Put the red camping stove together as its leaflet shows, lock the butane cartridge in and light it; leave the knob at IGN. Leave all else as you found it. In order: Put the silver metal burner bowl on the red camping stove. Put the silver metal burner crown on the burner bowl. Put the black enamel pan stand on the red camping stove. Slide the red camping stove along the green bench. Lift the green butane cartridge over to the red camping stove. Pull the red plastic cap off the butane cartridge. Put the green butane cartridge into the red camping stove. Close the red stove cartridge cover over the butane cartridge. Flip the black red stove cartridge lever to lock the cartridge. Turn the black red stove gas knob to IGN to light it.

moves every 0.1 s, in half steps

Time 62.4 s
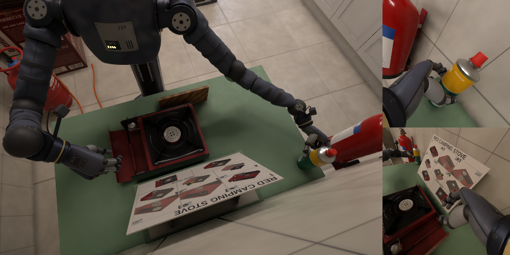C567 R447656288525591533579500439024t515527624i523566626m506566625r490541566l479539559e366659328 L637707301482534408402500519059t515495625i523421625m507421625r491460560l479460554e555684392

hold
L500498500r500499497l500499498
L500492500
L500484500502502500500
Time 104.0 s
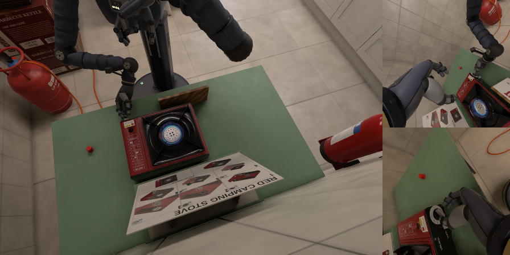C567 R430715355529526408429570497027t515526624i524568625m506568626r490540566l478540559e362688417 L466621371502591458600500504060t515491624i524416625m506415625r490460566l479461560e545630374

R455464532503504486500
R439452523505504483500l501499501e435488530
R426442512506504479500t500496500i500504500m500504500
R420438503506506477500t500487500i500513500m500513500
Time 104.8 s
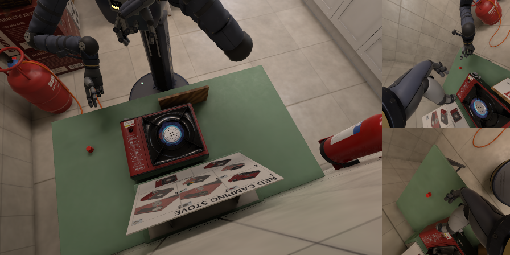C567 R401692358529526408452587510069t515505624i524589626m506589626r490540566l479539560e333677428 L466621371502591458600500504060t515491624i524416625m506415625r490460566l479461560e545630374

R474478499501502494500
R488490500
hold
hold
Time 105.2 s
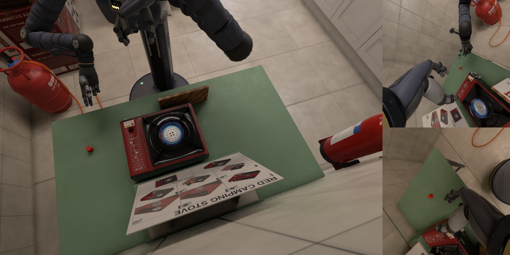C567 R399690358529526408454588510070t515504624i524589626m506590626r490540566l479539560e330674430 L466621371502591458600500504060t515491624i524416625m506415625r490460566l479461560e545630374

hold
R500500500
hold
hold
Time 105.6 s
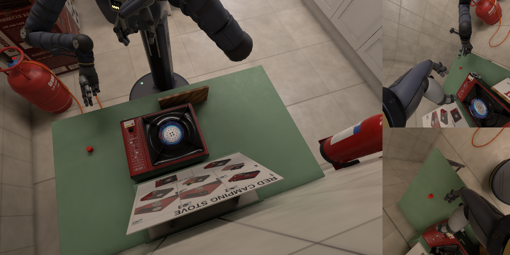C567 R399690358529526408454588510070t515504624i524589626m506590626r490540566l479539560e330675430 L466621371502591458600500504060t515491624i524416625m506415625r490460566l479461560e545630374

hold
hold
hold
hold
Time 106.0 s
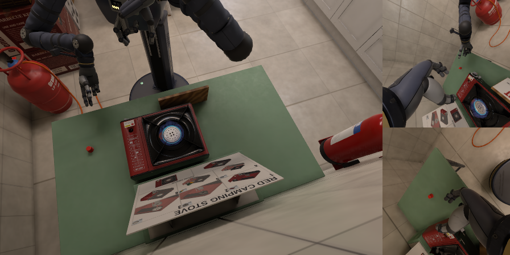C567 R399690358529525408454588510070t515504624i524589626m506590626r490540566l479539560e330675430 L466621371502591458600500504060t515491624i524416625m506415625r490460566l479461560e545630374

hold
hold
hold
hold
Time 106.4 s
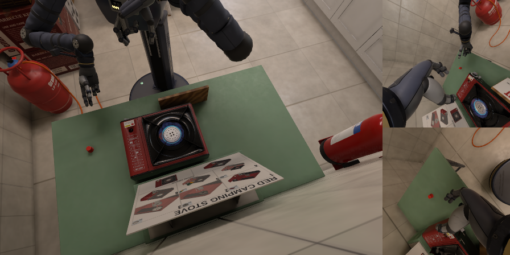C567 R399690358529525408454588510070t515504624i524589626m506590626r490540566l479539560e330675430 L466621371502591458600500504060t515491624i524416625m506415625r490460566l479461560e545630374

done
